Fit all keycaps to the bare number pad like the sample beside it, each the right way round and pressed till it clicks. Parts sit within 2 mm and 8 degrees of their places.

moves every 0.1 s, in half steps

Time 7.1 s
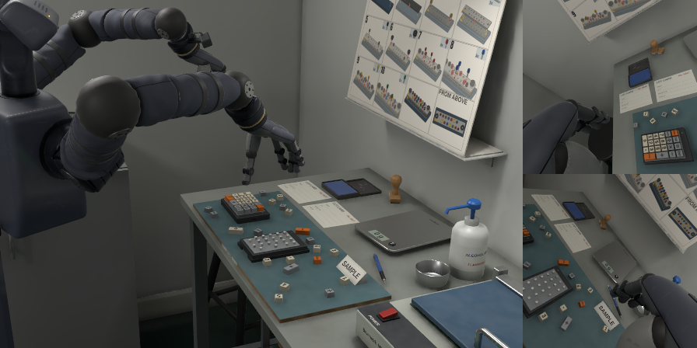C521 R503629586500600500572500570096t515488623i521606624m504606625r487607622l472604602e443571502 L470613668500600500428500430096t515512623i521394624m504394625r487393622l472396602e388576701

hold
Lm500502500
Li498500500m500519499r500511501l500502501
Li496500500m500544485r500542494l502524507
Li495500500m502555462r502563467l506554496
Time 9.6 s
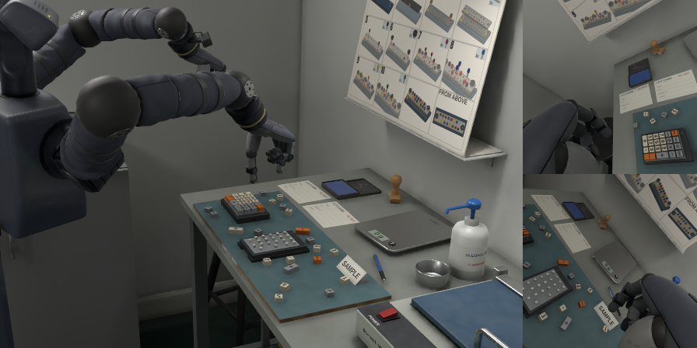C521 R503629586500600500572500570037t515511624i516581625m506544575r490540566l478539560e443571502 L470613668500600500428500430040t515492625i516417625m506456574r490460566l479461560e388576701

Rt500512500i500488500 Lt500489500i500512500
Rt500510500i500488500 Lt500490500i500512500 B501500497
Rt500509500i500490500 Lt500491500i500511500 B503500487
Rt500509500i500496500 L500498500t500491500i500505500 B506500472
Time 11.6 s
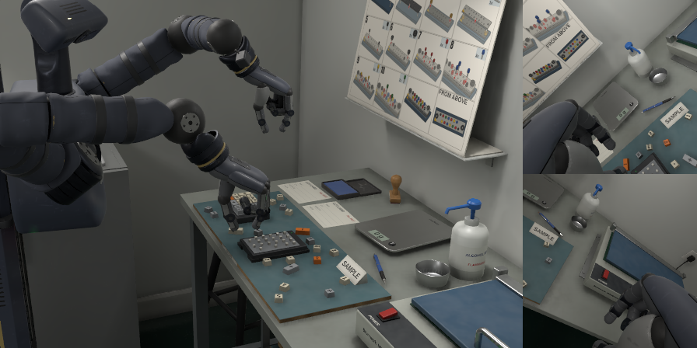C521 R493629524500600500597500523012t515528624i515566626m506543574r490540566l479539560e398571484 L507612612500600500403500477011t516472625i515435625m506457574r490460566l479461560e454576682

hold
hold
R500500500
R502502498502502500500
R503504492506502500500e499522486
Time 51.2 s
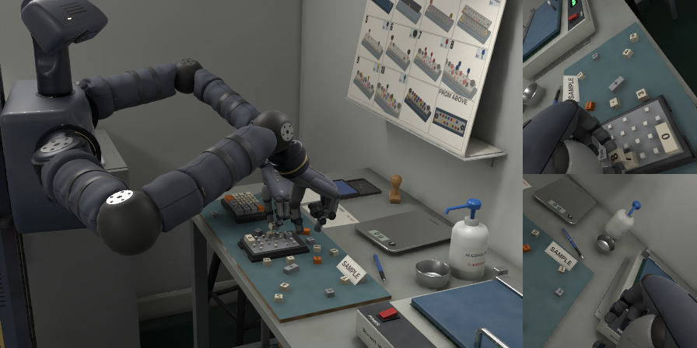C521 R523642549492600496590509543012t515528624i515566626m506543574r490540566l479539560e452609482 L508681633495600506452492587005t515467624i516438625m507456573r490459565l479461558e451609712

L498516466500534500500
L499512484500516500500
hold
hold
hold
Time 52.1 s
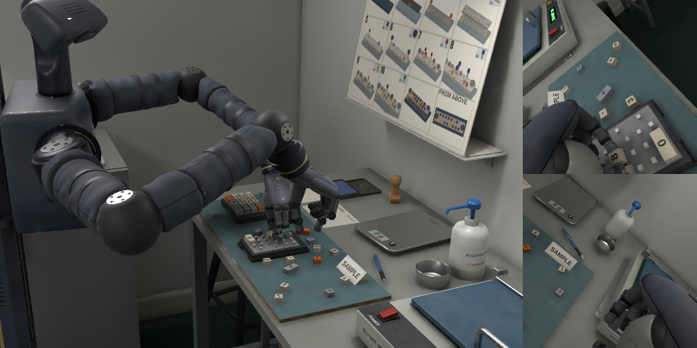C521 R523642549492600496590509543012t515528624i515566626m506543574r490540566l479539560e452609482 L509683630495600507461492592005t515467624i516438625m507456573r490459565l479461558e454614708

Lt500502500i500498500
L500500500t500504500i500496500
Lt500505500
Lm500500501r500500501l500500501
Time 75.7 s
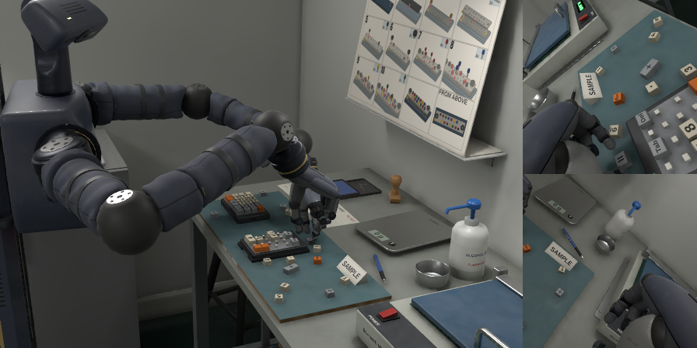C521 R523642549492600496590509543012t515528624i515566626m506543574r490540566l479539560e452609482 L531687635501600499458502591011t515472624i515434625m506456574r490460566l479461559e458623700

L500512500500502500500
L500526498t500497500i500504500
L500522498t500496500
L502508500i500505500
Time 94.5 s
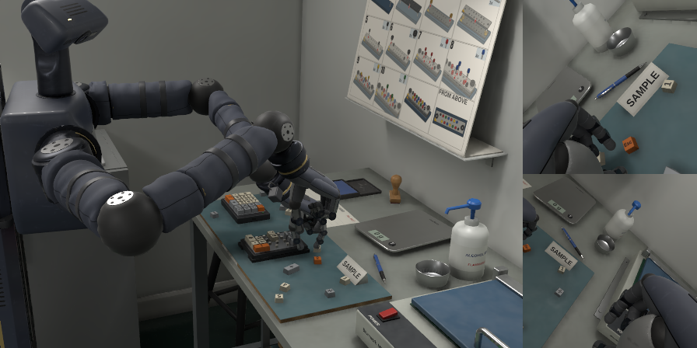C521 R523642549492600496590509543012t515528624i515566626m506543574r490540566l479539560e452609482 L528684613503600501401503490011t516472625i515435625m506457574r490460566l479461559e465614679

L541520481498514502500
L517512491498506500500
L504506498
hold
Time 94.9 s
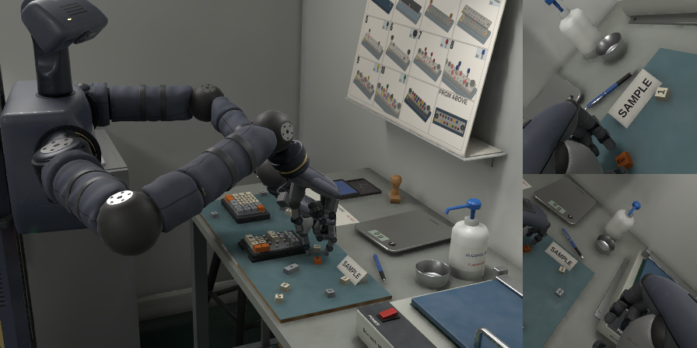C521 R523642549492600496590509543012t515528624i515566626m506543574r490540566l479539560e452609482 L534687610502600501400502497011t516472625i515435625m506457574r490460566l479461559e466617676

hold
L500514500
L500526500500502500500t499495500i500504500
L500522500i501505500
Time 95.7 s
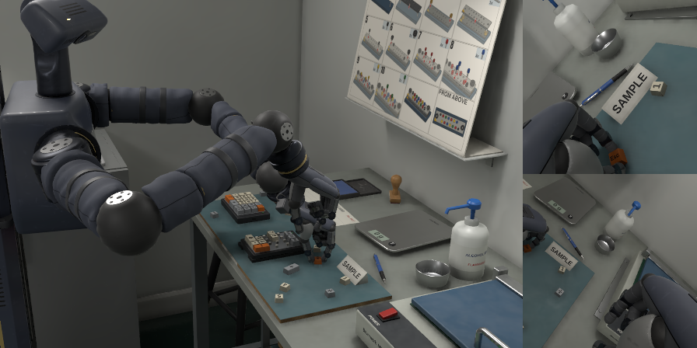C521 R523642549492600496590509543012t515528624i515566626m506543574r490540566l479539560e452609482 L534691610502600500400502497004t515467625i516439626m506457574r490460566l479461559e466620675

Lr500500498l500500499
Li500501500m500500499
hold
L500496502
L497482508500496500500
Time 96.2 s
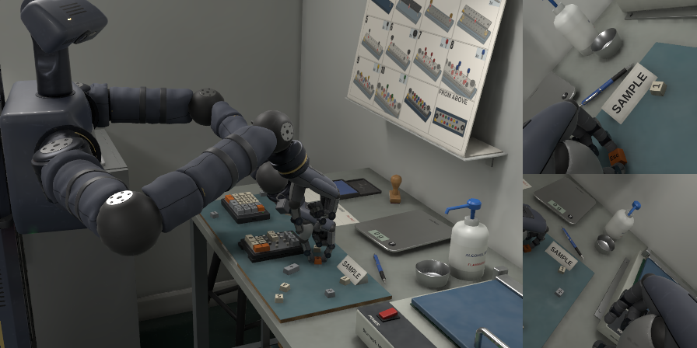C521 R523642549492600496590509543012t515528624i515566626m506543574r490540566l479539560e452609482 L534691610502600500400502497005t515468624i515439626m507456573r491460564l479461558e466620676

L489464519502492500500
Re500498500 L471454542502484500500m500500499e492458539
L454452567502474498500
L445468586504466498500
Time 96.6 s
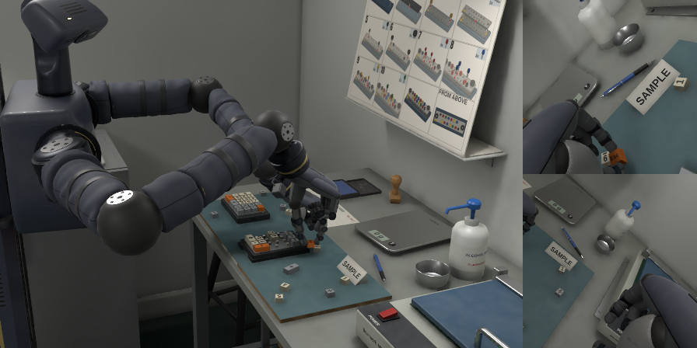C521 R523642549492600497590509543012t515528624i515566626m506543574r490540566l479539560e452609482 L528682619503600502401503486005t515467624i515439626m507456572r491460564l479461558e464612683

L443488588504464500500
L449498577504468502500e481484549
L458502563504474502500e484486537
L472510540504484502500
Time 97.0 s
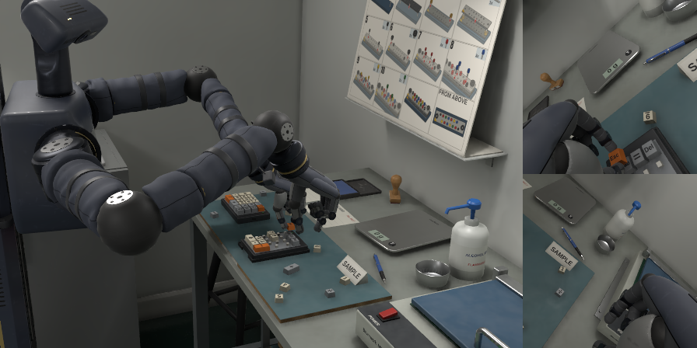C521 R523642549492600496590509543012t515528624i515566626m506543574r490540566l479539560e452609482 L517680635502600505407504463005t515467624i515439626m507456572r491460564l479461558e460609695

L487516521502492502500
L497514508
hold
hold
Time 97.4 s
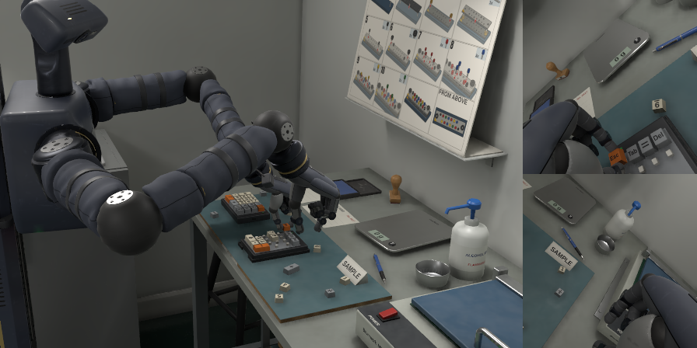C521 R523642549492600496590509543012t515528624i515566626m506543574r490540566l479539560e452609482 L516683638501600505408503460005t515467624i515439626m507456572r491460564l479461558e460610696

hold
L498504500502500496500
L498510500504502494500t500499500
L498510498i500501500
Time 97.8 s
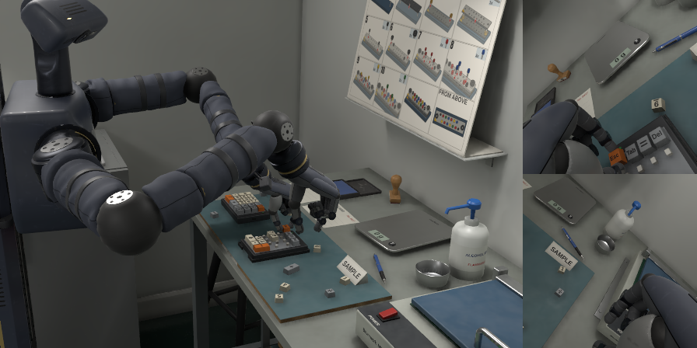C521 R523642549492600496590509543012t515528624i515566626m506543574r490540566l479539560e452609482 L516684638504600507408507461005t515468624i515439626m507456572r491460564l479461558e460611696

Lt500501500i500499500
L500502500t500502500i500497500
Lt500504500i500496500
Lt500505500i499494500
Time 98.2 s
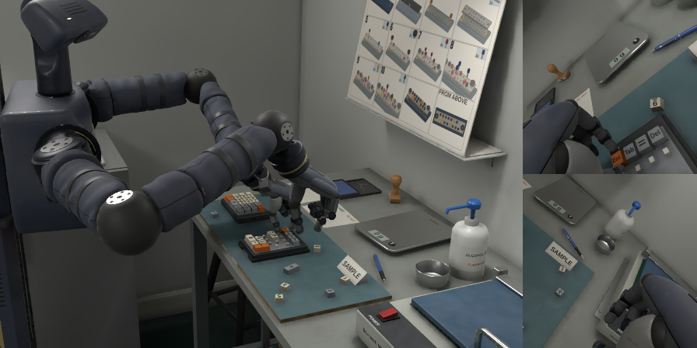C521 R523642549492600496590509543012t515528624i515566626m506543574r490540566l479539560e452609482 L516684638504600507408507461009t515470624i516436626m507456572r491460564l479461558e460611695

Lt500505500i499496500m500500501r500500501l500500501
Lt500504500
Lm500500502
L500498502500500498500t501500500
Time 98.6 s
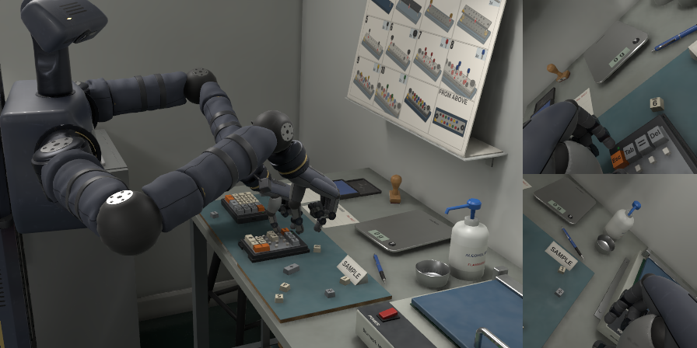C521 R523642549492600496590509543012t515528624i515566626m506543574r490540566l479539560e452609482 L516684638504600507408507461015t515474624i515433626m507456574r491460565l478461559e460611695

L502488504500500496500r500500501
L506480506500500494500t500499500
L517482509499500490500
L523492511499500488500
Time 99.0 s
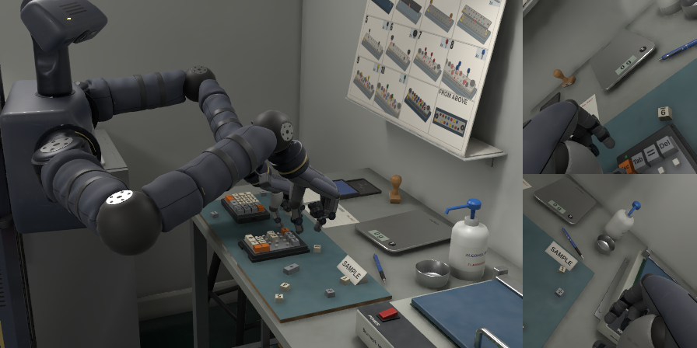C521 R523642549492600497590509543012t515528624i515566626m506543574r490540566l479539560e452609482 L518681639510599507409512461014t515474624i515432626m507456574r491460566l478461559e460610697

L517500509
L508508505498500496500
L500514502
L496522502e502504496
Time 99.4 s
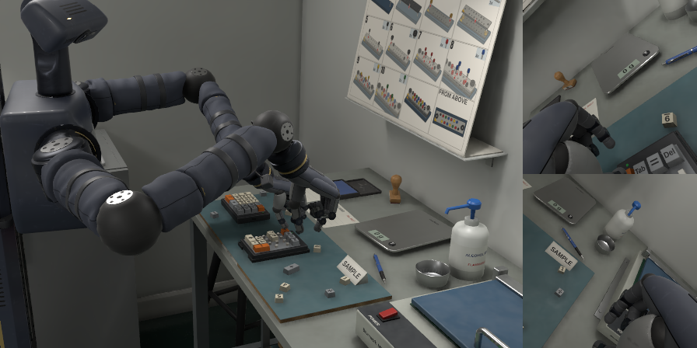C521 R523642549492600496590509543012t515528624i515566626m506543574r490540566l479539560e452609482 L520683640513599506409514461013t515472624i515432626m507456574r491460566l478461559e459612698

L494530502e502512498
L492538504e502522498
L496540506502500502500t500504502e502520498
Lt500506503
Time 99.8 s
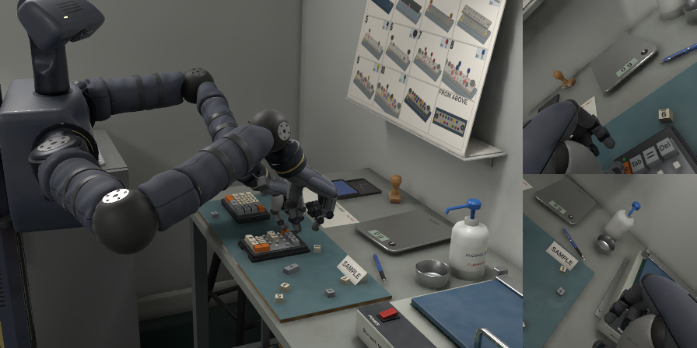C521 R522641548493600497590508543012t515528624i515566626m506543574r490540566l479539560e452608482 L519683640514599505409515461007t516467622i515432626m507456574r491460566l478461559e459612698

L502536508t499509503
Lt499511503
L502534508t499512503
L500514508t499513504
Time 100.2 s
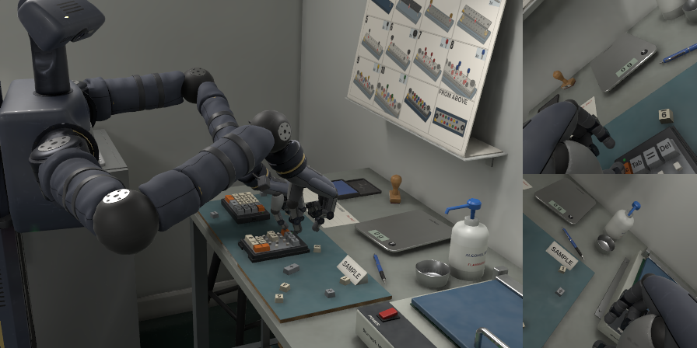C521 R522641548492600497590508543012t515528624i515566626m506543574r490540566l479539560e452608482 L519683640513599505409514461008t516468623i515432626m507456574r491460566l478461559e459612698

L501494510502500502500t499511503i500502500
L500486526502510502500t498505501i500504499m500500499r500500499
L495484548500520502500i500502500m499500500r499500500e469476552
L493486581498534504500t499497499
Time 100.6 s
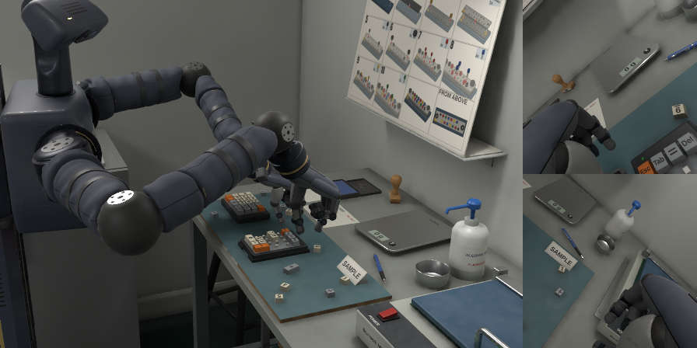C521 R523642549492600497590509543012t515528624i515566626m506543574r490540566l479539560e452609482 L519681645512599505406513468013t515474625i515435625m506457574r490460566l478461559e456609704

L492494605498546508500t500498500m500500501
L493502619499552510500e408484604
L491508621499552510500e409480586
L493516611498548508500
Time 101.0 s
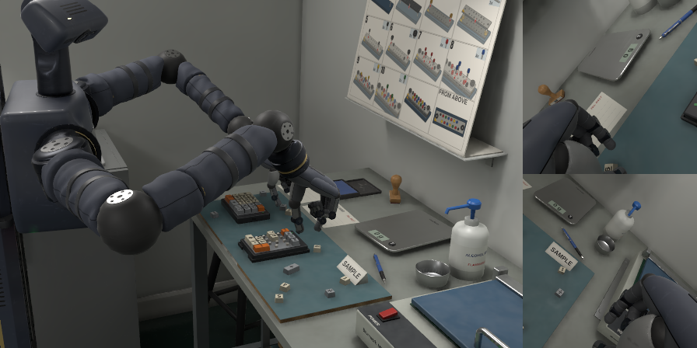C521 R523642549492600496590509543012t515528624i515566626m506543574r490540566l479539560e452609482 L517682672505600500400505507012t515472625i515434626m506457574r490460566l478461559e438605725

L492524597500544506500
L496526572500534504500
L499520546500520502500
L499512520502510502500
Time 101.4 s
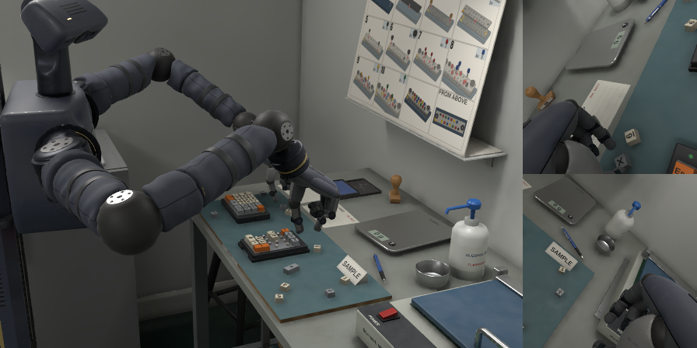C521 R523642549492600496590509543012t515528624i515566626m506543574r490540566l479539560e452609482 L516686685502600499404503527012t515472625i515434626m506457575r490460566l478461559e429605731

hold
hold
L500500500
L500502500
L502516500
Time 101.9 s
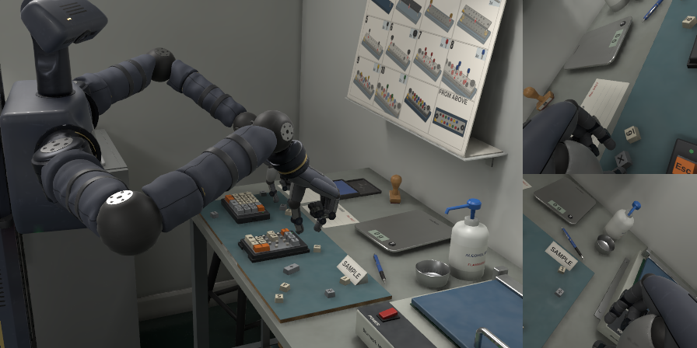C521 R523642549492600496590509543012t515528624i515566626m506543574r490540566l479539560e452609482 L516687686502600500404502528012t515472625i515434626m506457575r490460566l478461559e429605731

L502526500t500495500i500506500
L502522500t500494500i501507500
Lt500494500i501507500
Lt500499500i501505500
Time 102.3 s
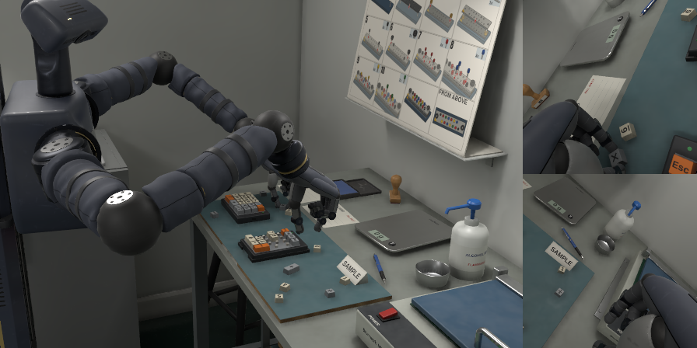C521 R523642549492600496590509543012t515528624i515566626m506543574r490540566l479539560e452609482 L516691686502600500404502528005t515468625i516440626m506457575r490460566l478461559e431608730

Lt500498499i500503499m500500499r500500499
L500502500
Lm500500498l501500499
Lr500499499
hold
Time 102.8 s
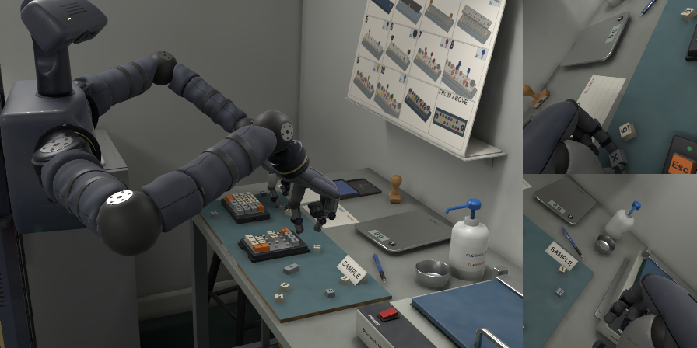C521 R523642549492600496590509543012t515528624i515566626m506543574r490540566l479539560e452609482 L516691686502600500404502528005t515469625i516441626m507456573r490460565l479461558e431608730

L500498498
L499482490500506500500
L500464474500512500500
L500452438498526500500
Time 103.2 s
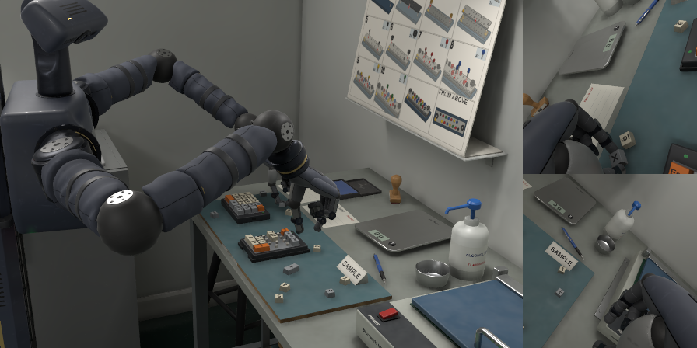C521 R523642549492600496590509543012t515528624i515566626m506543574r490540566l479539560e452609482 L516687683502600500405502532005t515469625i516440626m507456573r490460565l479461558e431606730

L498452400498542500500
L499468380500552500500
L498488372500556502500
L498498372498556502500e559524450
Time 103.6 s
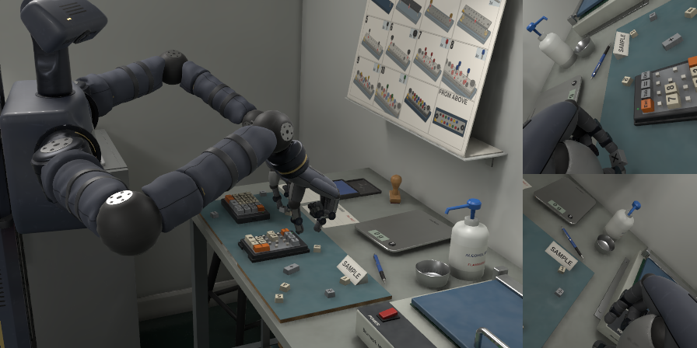C521 R523642549492600496590509543012t515528624i515566626m506543574r490540566l479539560e452609482 L516680656501600499426501567005t515469625i516440626m507456573r490460565l479461558e439605723

L498500372498556500500e559528444
L498500378498554500500e556536440
L497502390498548500500e552538439
L499508422498534500500e537530452
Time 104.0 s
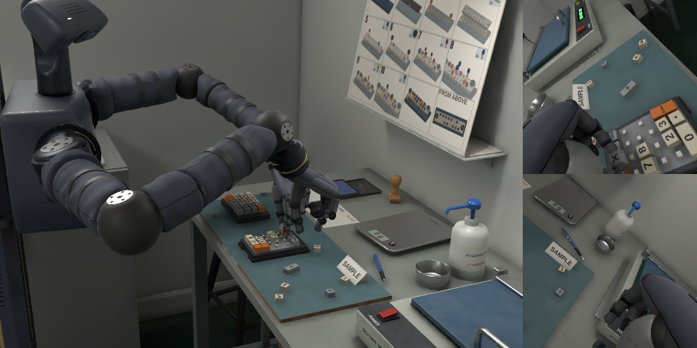C521 R523642549492600497590509543012t515528624i515566626m506543574r490540566l479539560e452609482 L515681631500600498455502589005t515469625i516440626m507456573r490460565l479461558e452612711

L499516454498522500500
L499512480
hold
hold
